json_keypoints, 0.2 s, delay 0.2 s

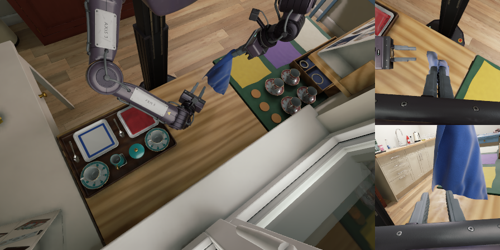R 353 -39 155, -41 90 -12, 91 40 -10, 27. L 391 67 354, -47 -16 -87, -33 94 0, 2. Base. Camera 627 -450 886, -20 30 -93, 63 77 12
{"right": {"points": [403.1, -146.8, 170.4, 331.9, -48.1, 158.0, 374.9, -29.1, 153.0]}, "left": {"points": [447.8, 87.1, 458.3, 387.4, 77.8, 354.5, 394.6, 57.2, 354.4]}, "base": [0.0, 0.0, 0.000]}

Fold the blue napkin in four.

{"right": {"points": [388.7, -131.2, 168.4, 316.7, -32.9, 158.5, 359.4, -13.5, 153.0]}, "left": {"points": [447.8, 87.0, 458.3, 387.7, 76.8, 354.5, 394.3, 57.9, 354.4]}}
